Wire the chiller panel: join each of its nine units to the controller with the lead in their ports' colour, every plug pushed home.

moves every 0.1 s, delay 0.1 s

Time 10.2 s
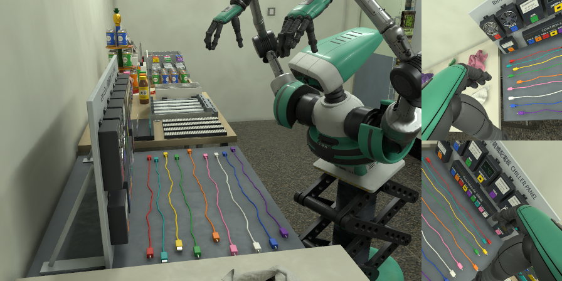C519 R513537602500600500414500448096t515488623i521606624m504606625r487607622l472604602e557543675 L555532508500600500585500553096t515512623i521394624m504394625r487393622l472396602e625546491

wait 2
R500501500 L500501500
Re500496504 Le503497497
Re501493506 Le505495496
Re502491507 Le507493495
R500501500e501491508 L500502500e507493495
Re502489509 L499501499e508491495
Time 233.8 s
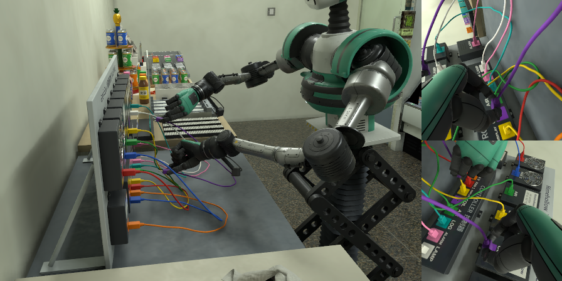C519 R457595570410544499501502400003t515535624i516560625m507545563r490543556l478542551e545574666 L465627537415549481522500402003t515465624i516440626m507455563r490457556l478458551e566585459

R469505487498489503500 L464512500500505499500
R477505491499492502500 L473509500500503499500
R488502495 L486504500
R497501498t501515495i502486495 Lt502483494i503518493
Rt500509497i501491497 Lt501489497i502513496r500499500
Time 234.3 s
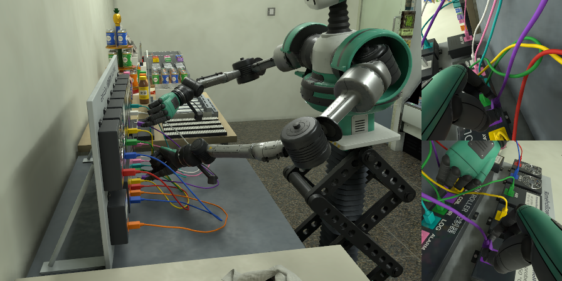C519 R445596565410541486516500401003t515535624i516560625m507545563r490543556l478542551e536569661 L450632537415550486516499401003t515465624i516440626m507455563r490457556l478458551e555580467

Rt500507498i501493498 L501500499t501491498i502511497
Rt501507498
hold
L500500499
L500501499
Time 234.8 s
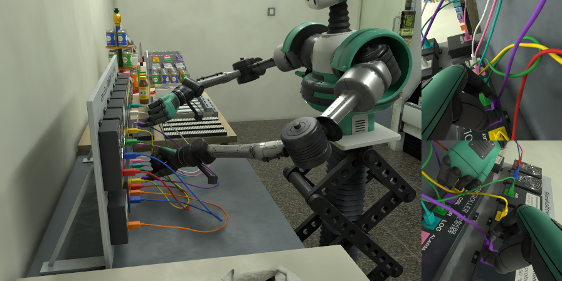C519 R445597565410541486516500401004t515534624i516561625m507545563r490543556l478542551e536569660 L451632537415550485516499401004t514466625i516440626m507455563r490457556l478458551e555580467

hold
hold
hold
R498499500 L498497501
R496498500500499499500 L496495501500499500500
R495497499501499499500 L494495501501498500500
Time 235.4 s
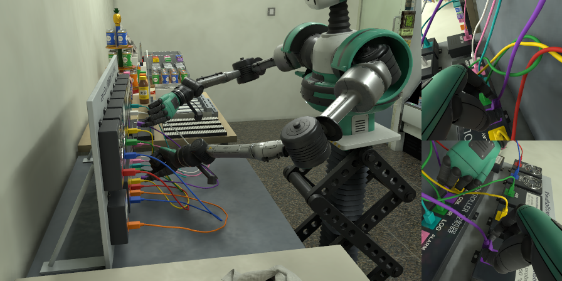C519 R445596564410541486516500401004t515534624i516560625m507545563r490543556l478542551e535569660 L450631537415550485517499401004t514466625i516440626m507455563r490457556l478458551e555580467

R495498499t501506498i501493498 L494496501501497499500
R496498498 L495497500
R496498500i501494498 L495498499
R497499500 L495499499i501510497
R497499499500500499500 L496498500
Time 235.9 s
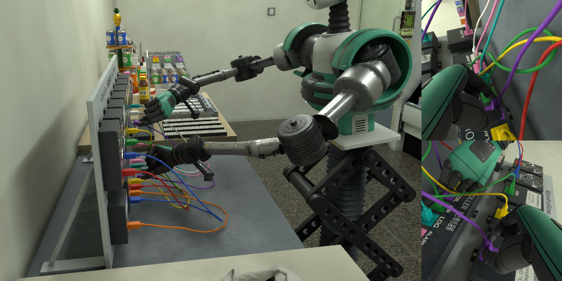C519 R442596564410542486516501401004t515534624i516560625m507545563r490543556l478542551e533567659 L447630536416551483520500402004t514466625i516440626m507455563r490457556l478458551e553579469

R497496499 L497498499
R498494500 L498498499
R497493501t500507498i501493498 L497497499i502511497r500500501
R496494501t500509498i501491498 L496497498t501488496i502513496
Rt500511497i501490497 Lt501486495i502515495
